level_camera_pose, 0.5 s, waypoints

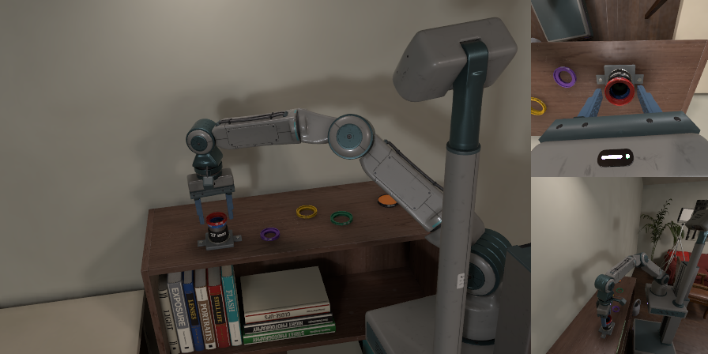R -194 792 1283, 1 100 0, -98 1 -18, 64. Base. Camera 870, -4 47 88, 100 8 0
R452698571501600500402501482064 B500500500

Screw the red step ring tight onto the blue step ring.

R451698571501600500410501543042
